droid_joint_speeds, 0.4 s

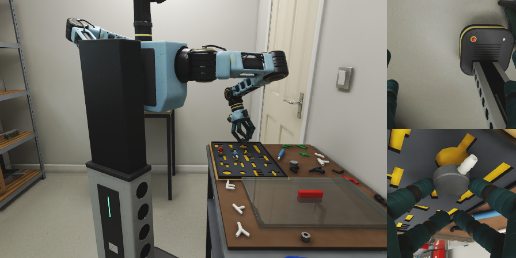R joints 92 44 -118 101 -95 93 -93, 404 -285 69, -24 -42 -87, 87 -48 0, 30, tips 19 -23 131, 19 24 131, -19 9 127, -19 -9 127. L joints -9 120 14 127 -64 75 -50, 368 300 254, 0 0 -100, 0 -100 0, 112, tips 19 66 131, 19 -66 131, -19 -66 131, -19 66 131. Torso joints 755. Base. Camera -645 -620 430, 83 49 -29, 51 -86 1

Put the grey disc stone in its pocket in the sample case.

[-0.04, -0.02, -0.01, -0.03, -0.02, -0.03, 0.00, 0.86, 0.000, 0.000, 0.000, 0.000, 0.000, 0.000, 0.000, 0.000, 0.000, 0.000, 0.000, 0.000, 0.00, 0.00, 0.00, 0.00, 0.00, 0.00, 0.00, 0.00, 0.000, 0.000, 0.000, 0.000, 0.000, 0.000, 0.000, 0.000, 0.000, 0.000, 0.000, 0.000, 0.000, 0.000, 0.000, 0.000]
